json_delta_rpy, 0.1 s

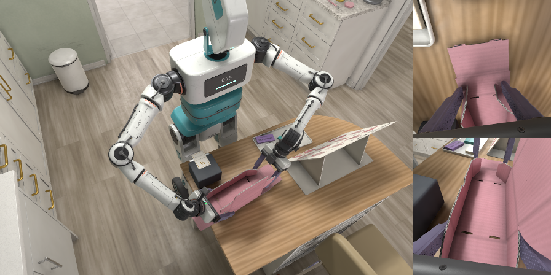R 455 -193 21, -3 73 -69, 100 5 0, 116. L 446 19 33, 1 -43 -90, 100 2 0, 82. Base. Camera 834 -520 1183, -50 31 -81, 52 85 1

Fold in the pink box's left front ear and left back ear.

{"right": {"grip": 0.89}, "left": {"position": {"x": -0.9, "y": -1.1, "z": 0.4}, "rotation": {"roll": 0.2, "pitch": -0.1, "yaw": 0.2}, "grip": 0.29}}
